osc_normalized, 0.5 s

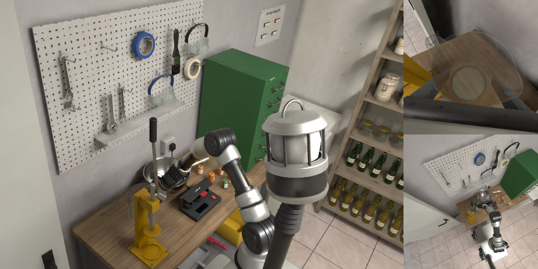R 625 54 112, 40 50 -77, 77 -63 -1, 114. Camera -279 794 1319, 51 -66 -55, -75 -66 9

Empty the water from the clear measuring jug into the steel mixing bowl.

[0.107, -0.098, 0.332, 0.236, 0.043, -0.210, -0.72]
